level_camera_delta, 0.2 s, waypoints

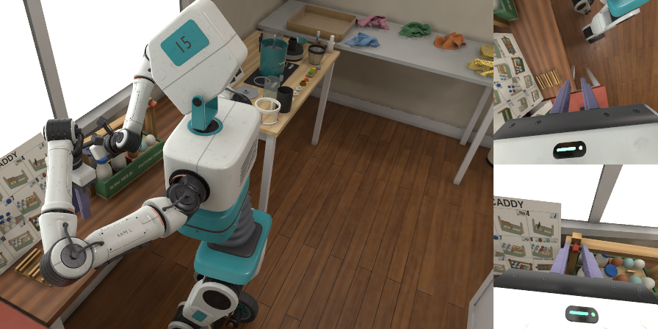R -497 944 1181, -73 50 47, 54 0 84, 30. L -388 861 807, 0 100 0, 84 0 -54, 26. Base. Camera 1184, 4 64 77, 100 -6 0

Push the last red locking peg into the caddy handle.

R513491491 L500500500 B500500500
